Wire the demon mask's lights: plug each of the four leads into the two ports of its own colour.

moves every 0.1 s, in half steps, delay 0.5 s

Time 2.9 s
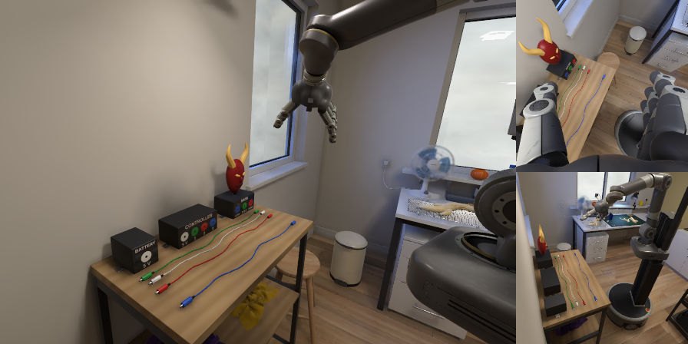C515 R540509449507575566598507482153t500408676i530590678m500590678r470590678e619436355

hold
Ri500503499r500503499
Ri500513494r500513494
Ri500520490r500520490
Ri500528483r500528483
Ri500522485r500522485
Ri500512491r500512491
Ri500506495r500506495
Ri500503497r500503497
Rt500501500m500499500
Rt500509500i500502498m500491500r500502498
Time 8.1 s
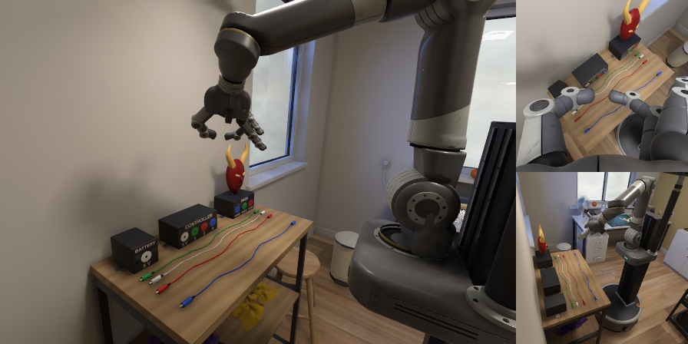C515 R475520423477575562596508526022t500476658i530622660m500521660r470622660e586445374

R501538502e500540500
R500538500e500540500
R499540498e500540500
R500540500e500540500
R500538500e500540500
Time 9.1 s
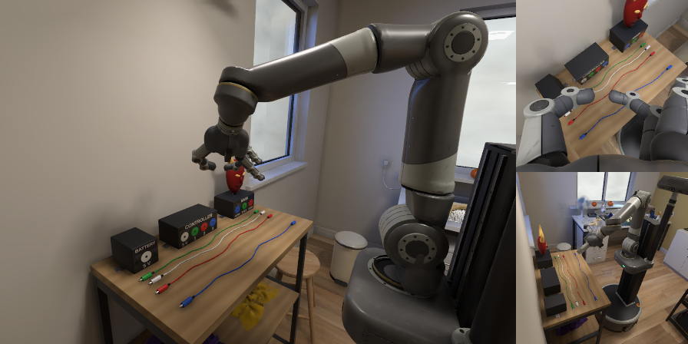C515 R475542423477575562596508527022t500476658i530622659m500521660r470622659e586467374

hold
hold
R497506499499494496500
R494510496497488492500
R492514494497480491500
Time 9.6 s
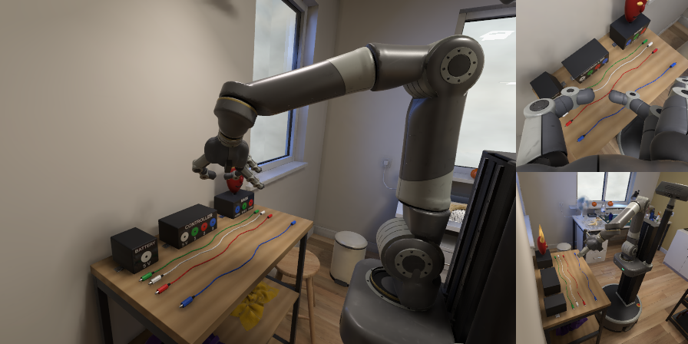C515 R475548423477575562596507527022t500476658i530622659m500521660r470622659e587475374

R489518491494472487500t500498500m500502500
R488520489492464484500
R485522488494458481500m500502500
R485524488496452482500
R483526487497450484500
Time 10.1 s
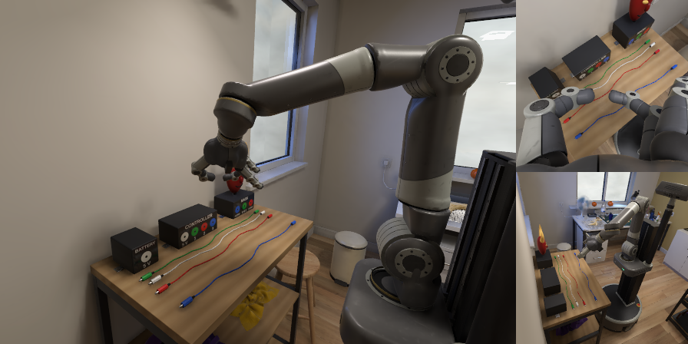C515 R474550422476577560594504533022t500476658i530622659m500521660r470622659e586475374

R485526486497450484500
R485526486499448485500
R485526486500448487500
R485526486502448489500
R483526487505446490500
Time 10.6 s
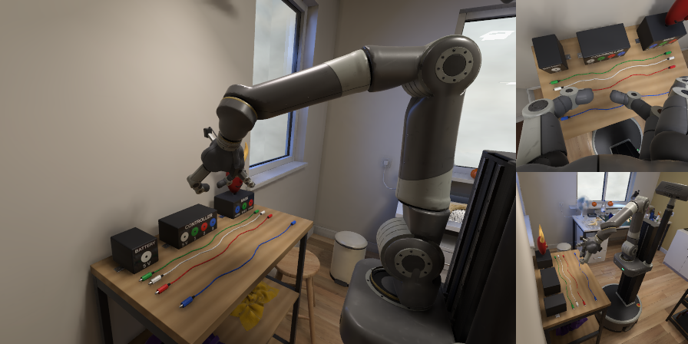C515 R470556419469584545574492566026t500474658i530622659m500523660r470622659e586475374

R483526487508446491500
R485526486510446492500
R485528486510446492500
R484528484513448494500
R482528485515448495500
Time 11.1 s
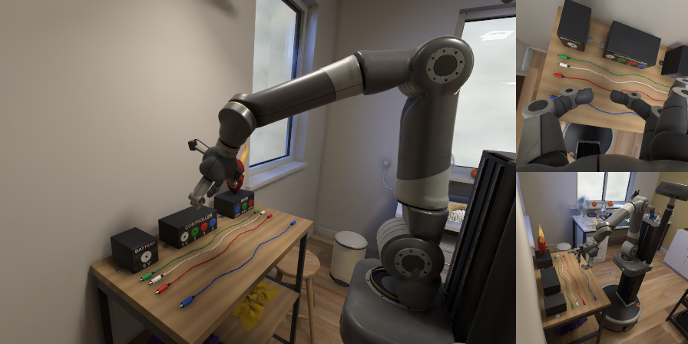C515 R465564414462588528532484593026t500474658i530622659m500523660r470622659e584475376

R482528485517446494500
R482526485519446494500
R482528485521448493500
R482528483521448495500
R482528483521448495500
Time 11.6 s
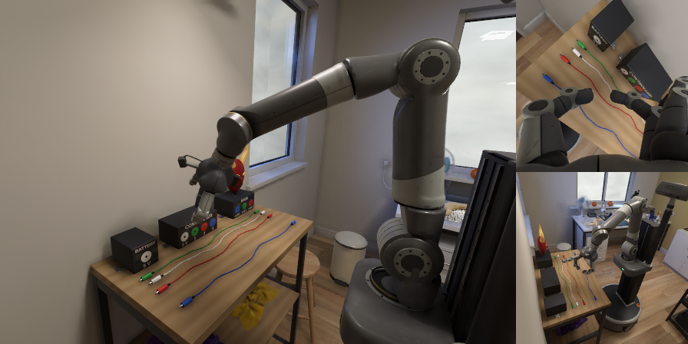C515 R460571410457589517480473594026t500474658i530622659m500523660r470622659e580475378

R482528485523448494500
R483528482523448494500
R482526483525448494500
R482526485525448492500
R482528483525448492500
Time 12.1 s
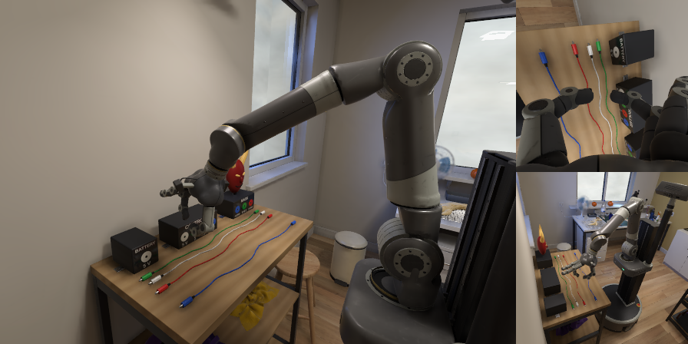C515 R455579405456589512435460565026t500474658i530622659m500523660r470622659e574476380

R482530485525448492500
R482528483525448492500
R482528483527450491500
R482528483527450491500
R482528483524448490500
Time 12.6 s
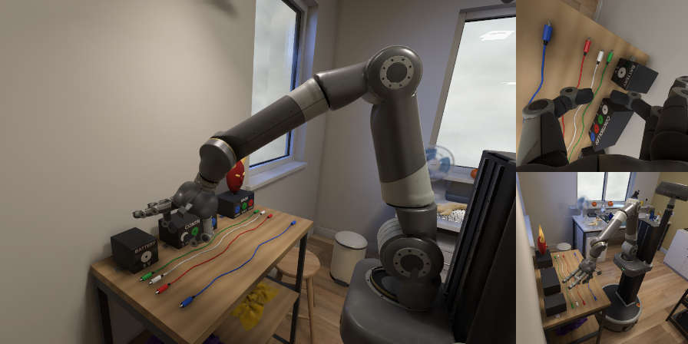C515 R450587401457590510411456514026t500474658i530622659m500523660r470622659e567478383

R480530486524448490500
R481530487522452490500
R483528487520456491500
R484526491516464492500
R485524492513470494500
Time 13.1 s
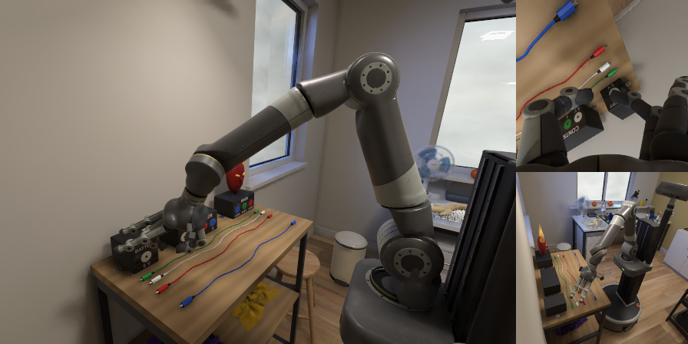C515 R444595396460591512415468459026t500474658i530622659m500523660r470622659e558481385

R486520496509478495500
R489516499508486497500
R494512500504494499500
R496508501
R499502503500500500500
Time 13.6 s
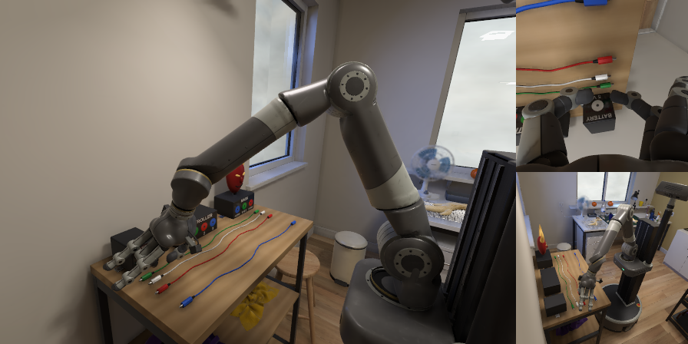C515 R439603393463592513438486422026t500474658i530622659m500523660r470622659e549486388

hold
hold
hold
R489502506
R479506512500498500500
